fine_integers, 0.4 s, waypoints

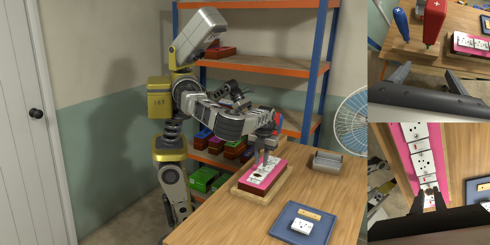R 339 -288 117, 0 0 -100, 77 -64 0, 23. L 397 71 163, 46 -42 -79, -68 -74 0, 86. Base. Camera -46 -1368 715, 6 93 -36, 100 -7 -1
33911,-28784,11750,28402,13409,-26,2310,39737,7071,16350,25755,-10007,8916,8589,0,0,0

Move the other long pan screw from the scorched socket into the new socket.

33992,-28867,10249,28408,13414,-13,1810,39708,7060,16346,25756,-10007,8914,8589,-19,-7,3
